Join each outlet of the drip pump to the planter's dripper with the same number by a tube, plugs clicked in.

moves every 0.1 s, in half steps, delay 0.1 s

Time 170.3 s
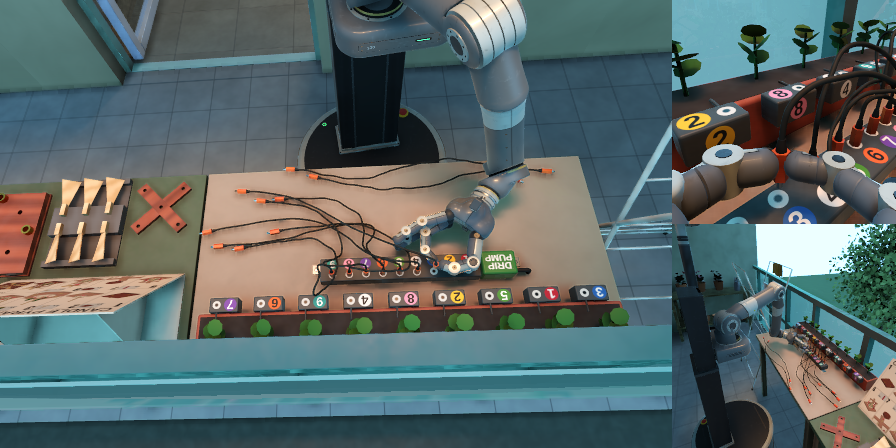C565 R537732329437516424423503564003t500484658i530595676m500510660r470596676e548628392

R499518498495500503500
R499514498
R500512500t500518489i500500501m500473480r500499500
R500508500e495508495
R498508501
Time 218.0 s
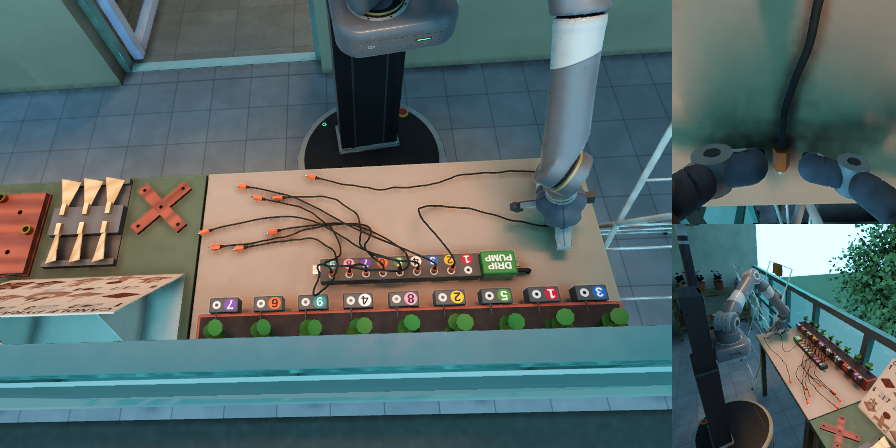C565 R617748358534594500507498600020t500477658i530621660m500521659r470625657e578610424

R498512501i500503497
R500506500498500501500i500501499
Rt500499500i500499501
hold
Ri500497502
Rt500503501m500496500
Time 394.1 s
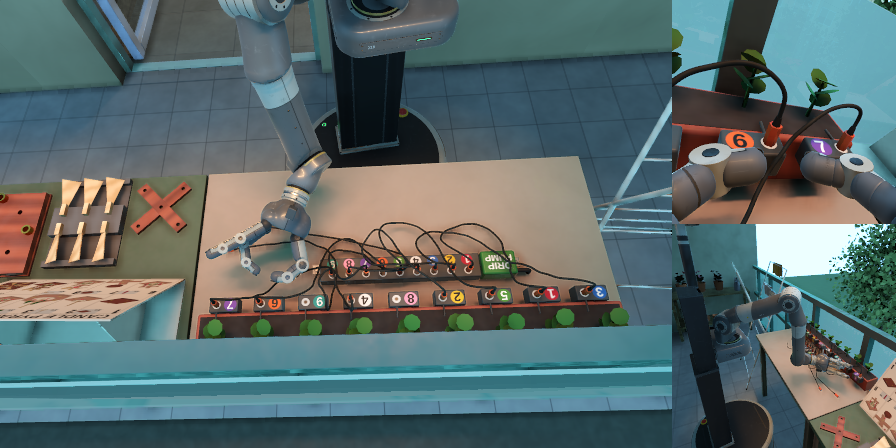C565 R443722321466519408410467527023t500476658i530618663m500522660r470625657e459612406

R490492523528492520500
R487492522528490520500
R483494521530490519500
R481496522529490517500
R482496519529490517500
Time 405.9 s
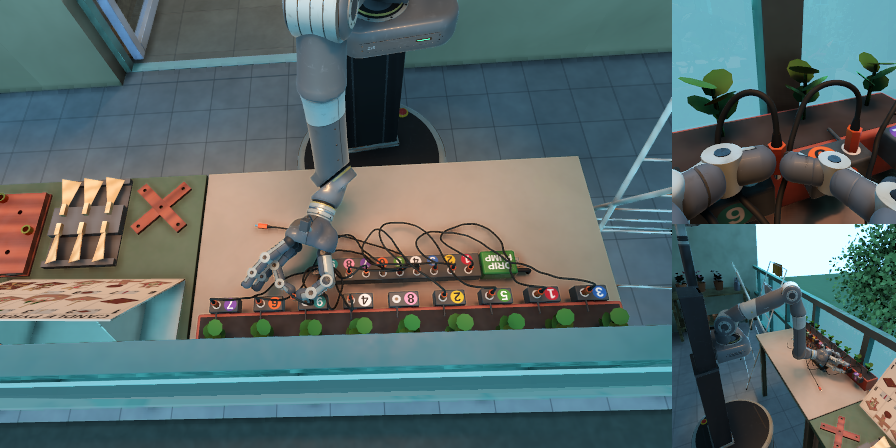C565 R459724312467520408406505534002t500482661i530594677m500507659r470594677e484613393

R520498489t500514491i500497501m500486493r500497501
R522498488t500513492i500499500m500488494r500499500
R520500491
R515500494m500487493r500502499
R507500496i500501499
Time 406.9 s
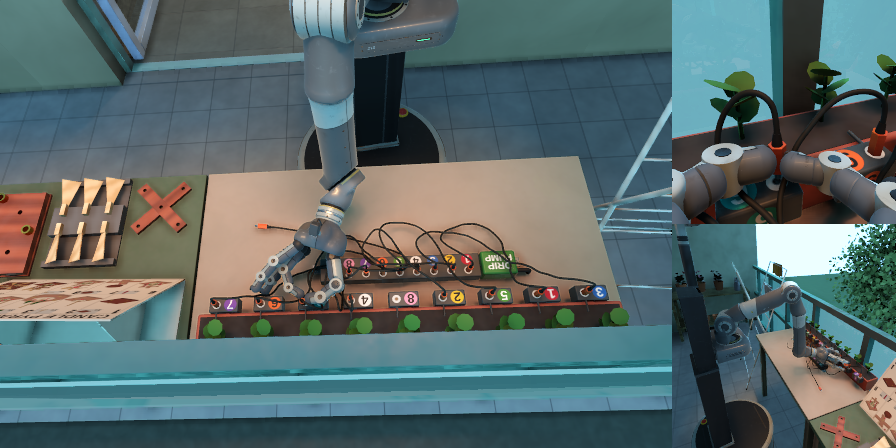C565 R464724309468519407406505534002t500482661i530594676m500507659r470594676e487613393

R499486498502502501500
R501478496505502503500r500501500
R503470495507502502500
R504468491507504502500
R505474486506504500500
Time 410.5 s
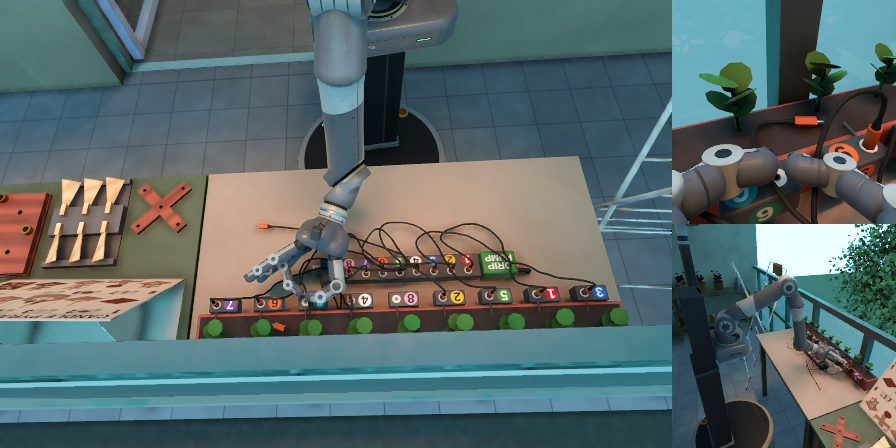C565 R465723309463535414408501540008t500482658i530617664m500514659r470615664e493603396

R510484499534508489500i500505495r500505496
R512488497536510487500
R514490496536510487500i500502498m500501500
R514494496528506489500i500505496
R512496497523504492500i500505496
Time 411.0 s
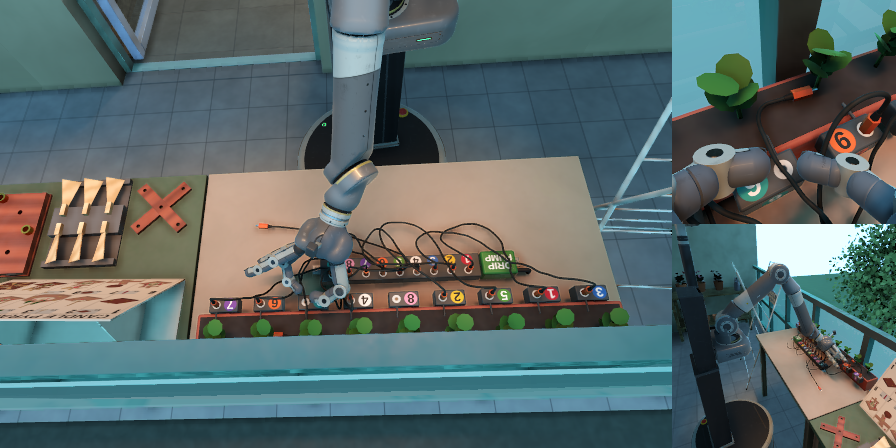C565 R467720309462564433412497547018t500478658i530620661m500520660r470625657e504590405

R506500498521506494500i500503497
R508502498519506493500
R508504500515504494500
R505498497514504496500i500503497
R507494494512504497500
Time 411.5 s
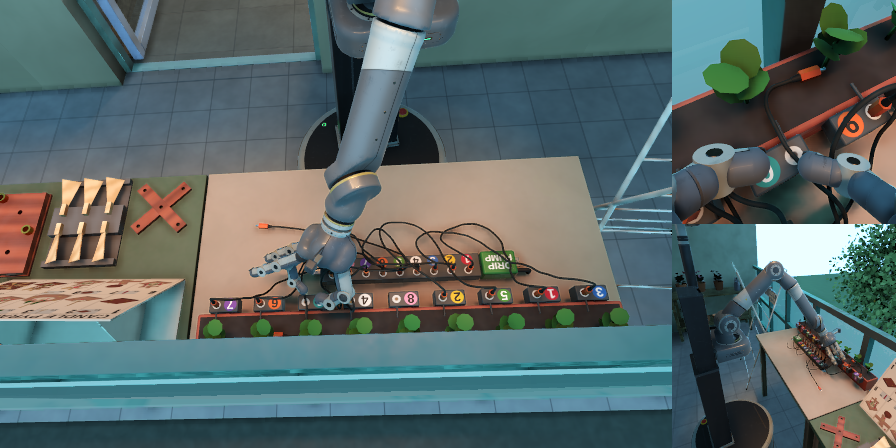C565 R470720309465578448413495550019t500478658i530622659m500520660r470625657e524592404

R511494495512502497500
R501498502508502498500e548534494
R498500501e522516498
Re504504499
hold
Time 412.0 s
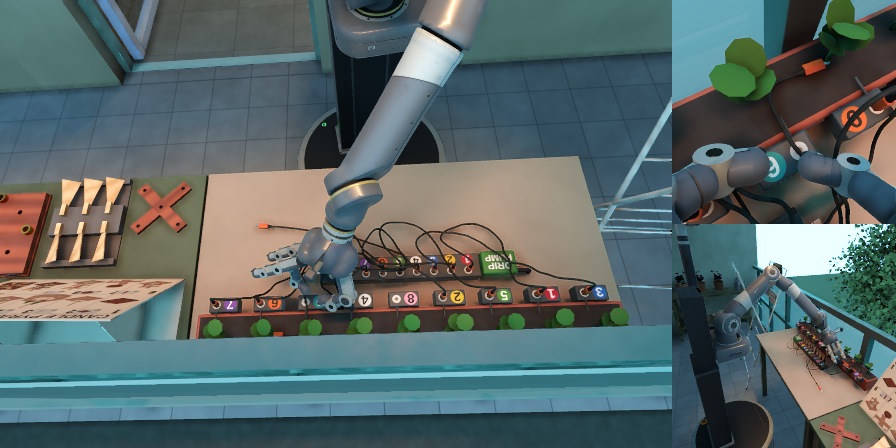C565 R471719308467583455414493551019t500478658i530622659m500520660r470625657e542602402

hold
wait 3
R501502502
hold
hold
R494502502502500499500t500498500m500502500
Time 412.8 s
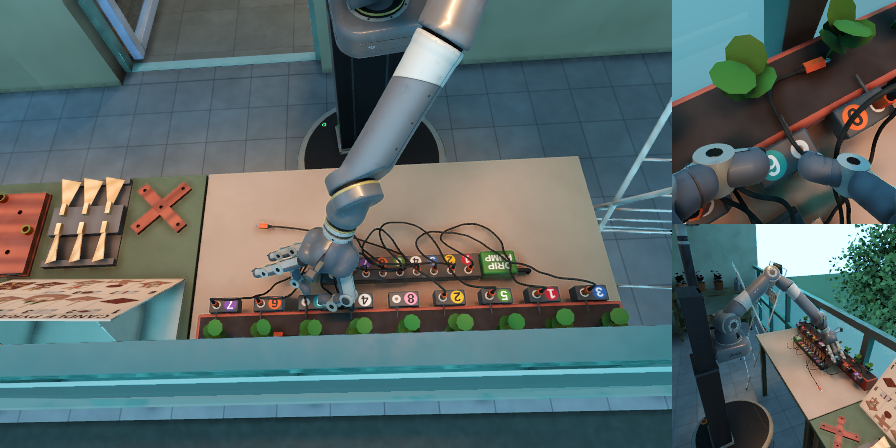C565 R471719308467583455414493551019t500478658i530622659m500520660r470625657e542602402

R486506502503498497500
R480510503505496497500
R475514507507496496500t500499499
R479526506509496494500t500499499
R483532505509494494500
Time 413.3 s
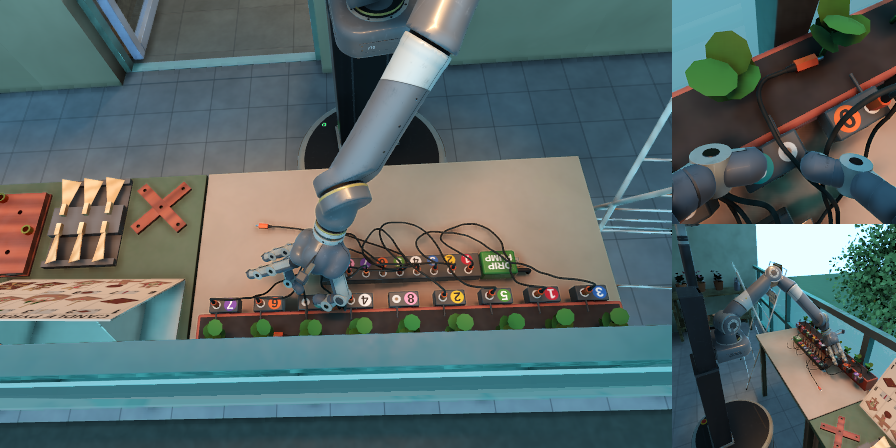C565 R467721309470585458413494549023t500476658i530622659m500522660r470625657e537602400

R490528503505496497500
R498520501502498499500
R502516501t500501500
R500512500
hold
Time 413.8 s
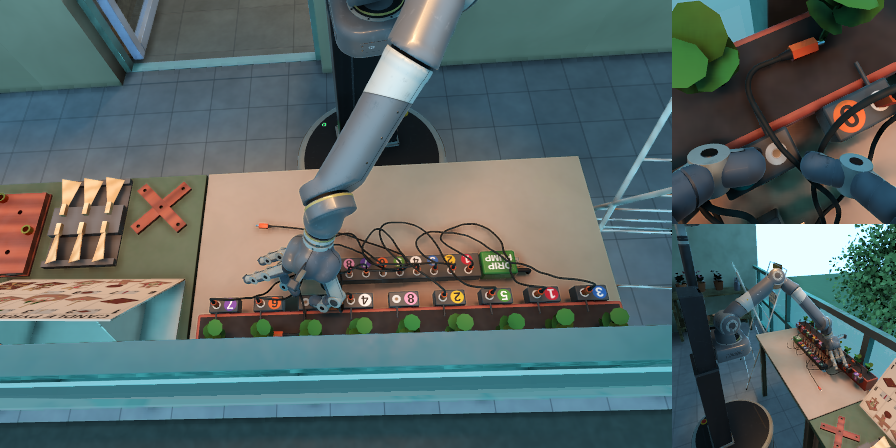C565 R465727310474588461412495547024t500475657i530622659m500522660r470625657e531604397

hold
Rt500504501i500502498m500495500
Rt500505501
Rm500495500
Rt500504500i500503497m500495499
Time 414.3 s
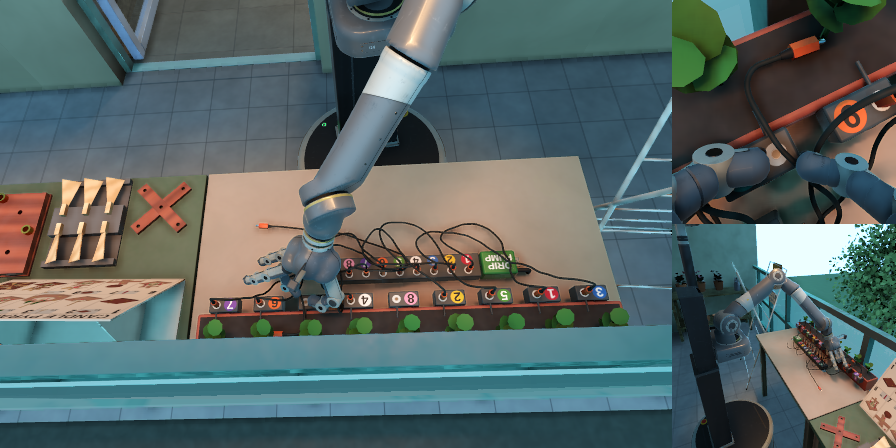C565 R465728310474588461412495547018t500478658i530622660m500519660r470625657e531604397

Rt500503500m500495500
Rt500503500m500495500
Rt500504500m500495500
Rt500504500m500495500
Rt500504500m500495500
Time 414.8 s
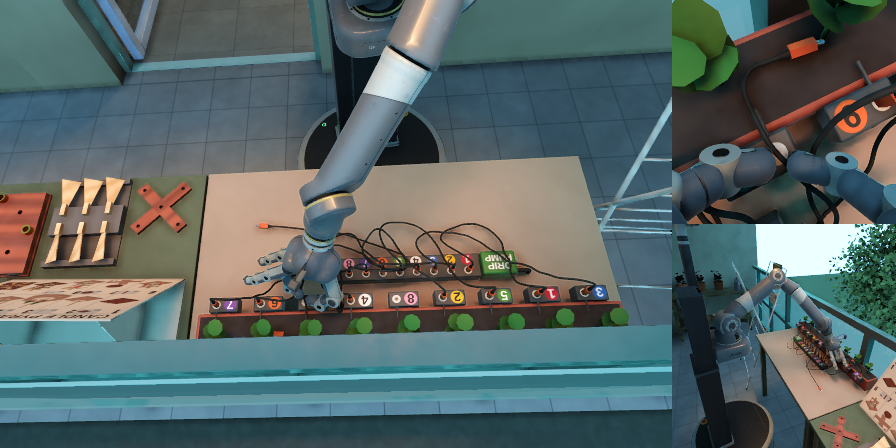C565 R465728310474588461412495547006t500483658i530621660m500512660r470625657e531604397

Rt500504500m500495500
Rt500504500m500495500
Rt500505500m500494500
Rt500501499m500498499
R500504500500500500500t500504497i500502498m500493495r500497503
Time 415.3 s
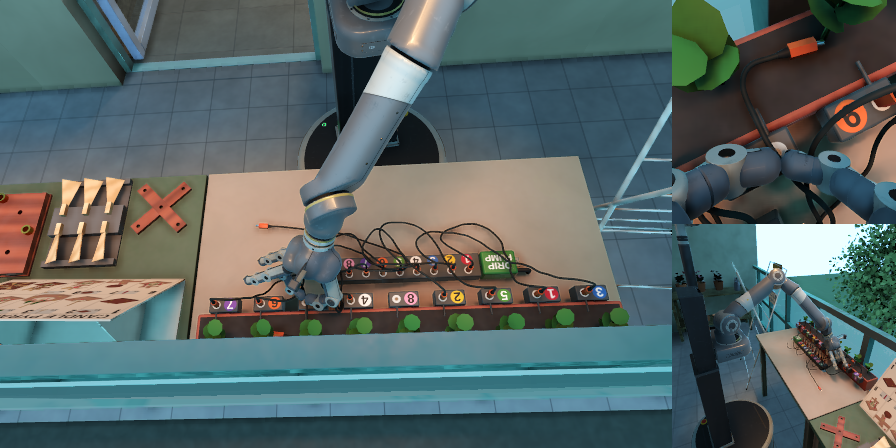C565 R465728310474588461412495547000t500486659i530621660m500507661r470625657e531604397

Rt500505497i500500499m500492495r500494505
Rt500506497i500499500m500491495r500493506
hold
R499498504t500506497i500502499m500491495r500494504
R500494508t500507497i500503498m500490495
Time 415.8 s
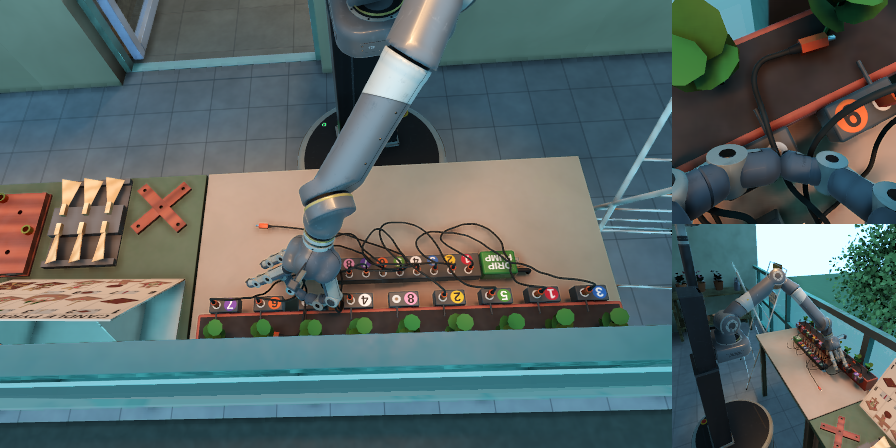C565 R465728310475588461412495547000t500486658i530615665m500506660r470618663e531604397

R499486513t500507496m500490494r500495503
R498480517t500508496i500500499m500489494r500497502
R500468523t500508495i500499501m500488492r500497502
R499456527t500509495m500487492r500497502
R499446527i500501499
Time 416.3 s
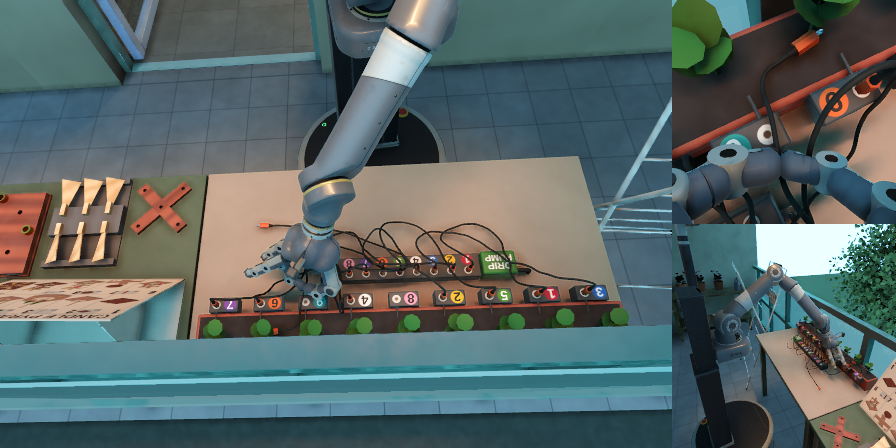C565 R465722315474588460412495547000t500487658i530614666m500505660r470611667e531599400

R500444523t500510494m500486491r500498502
R499444519502506499500m500485491r500498502
R498442515503510497500t500511494i500501499m500484490r500497502
R500442515503512495500t500511493m500483489
R498442517503512495500t500512492r500497501
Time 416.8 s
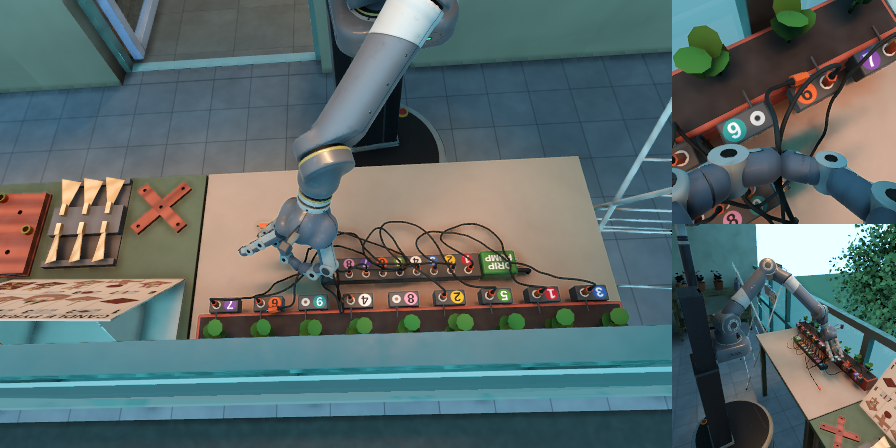C565 R464706321474589462414496551000t500487659i530611668m500505661r470608669e536590409

R494446524503512495500i500503498m500482488r500498501
R492450531503512495500t500513492i500503498m500481487r500498501
R488460540503512497500m500480486r500498501
R485470547503512497500t500514491i500501499r500498501
R483480552505512495500i500499500m500479485r500498502
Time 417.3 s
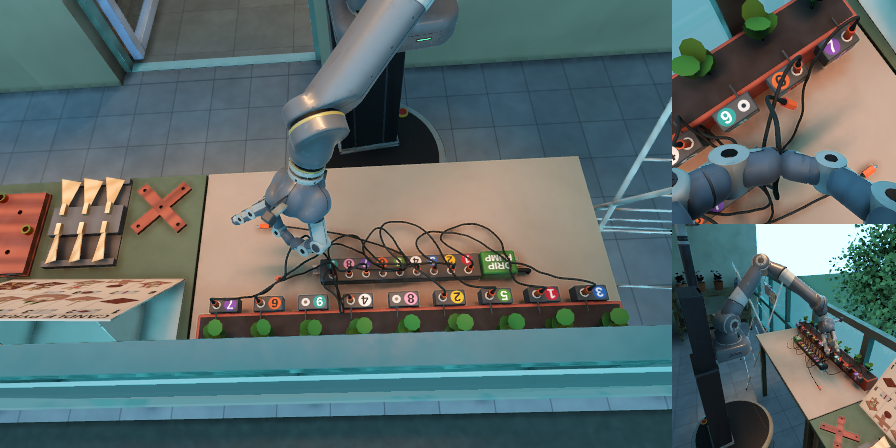C565 R463693328473591467420498560000t500487659i530613667m500505661r470605671e540585416

R481486554505512495500t500515490m500478484r500498502
R482490550503510497500i500496502r500497502
R486494543501508498500i500493504m500477483
R490496534501508498500t500516489i500492505m500476482r500498501
R491496523501506498500i500492505r500498501
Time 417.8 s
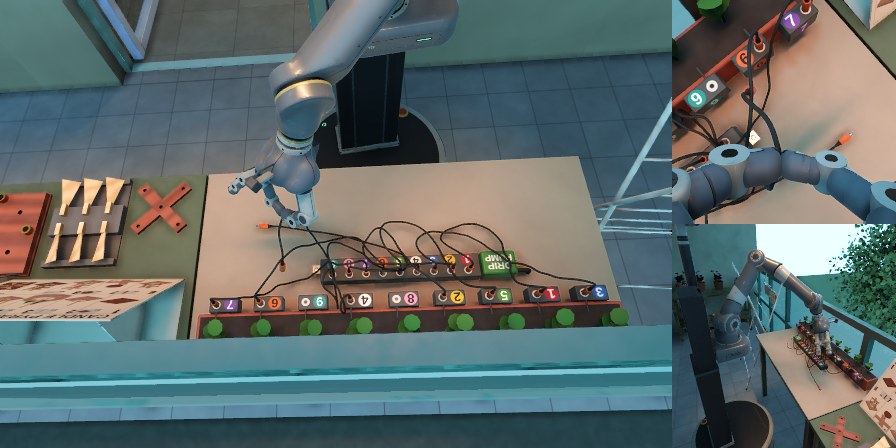C565 R458689343474592472427500568000t500487659i530607670m500506661r470601673e540580422

R497498513t500517488i500493504m500475481r500497501
Rm500474481
Rt500518488m500474480r500497501
Rt500518487i500497501m500473479
Rt500519487i500497501m500472478r500498501
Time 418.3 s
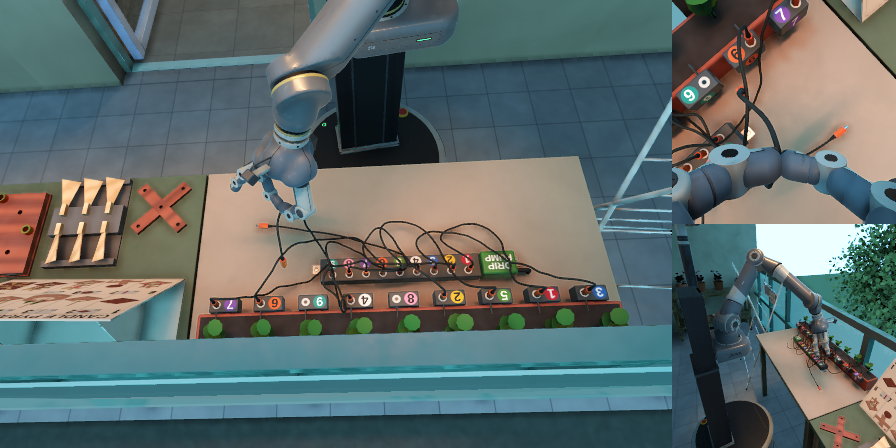C565 R457689346474593473428500569000t500487659i530599674m500505661r470598675e539578424

Ri500497501r500498501
R498498501i500498501r500498501
R498498499i500498501
R499498498
hold
hold
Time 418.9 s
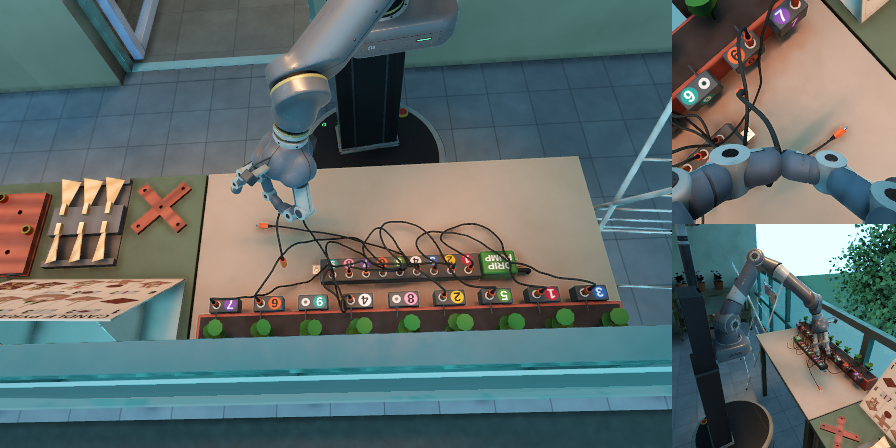C565 R457689346474593473428500569000t500488659i530595676m500506661r470595676e539579424

hold
R499492504
R500482508
R500472515498504501500
R497466521496508499500
R490464534491516498500
